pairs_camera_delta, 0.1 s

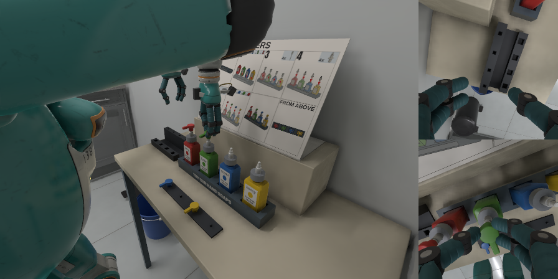R -1 -28 595, 0 90 44, 40 40 -82, 14, tips 0 -17 144, 12 12 146, -12 16 146. L -151 -171 815, 1 90 44, -59 36 -72, 50, tips 0 34 145, 12 -33 146, -12 -33 147. Base. Camera 427, 0 -90 -44

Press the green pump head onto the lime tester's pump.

R: position x=+0 y=+7 z=+4 rotation rx=-0.2 ry=-0.1 rz=+0.1 grip=-14 thumb thumb_x=+0 thumb_y=+21 thumb_z=-9 index index_x=+0 index_y=-16 index_z=-7 middle middle_x=+0 middle_y=-17 middle_z=-7 | L: position x=+0 y=+0 z=+0 grip=+1 thumb thumb_x=+0 thumb_y=+1 thumb_z=+0 index index_x=+0 index_y=+0 index_z=+0 middle middle_x=+0 middle_y=-1 middle_z=+0 | base forward=+0 left=+0 turn_left=+0.0
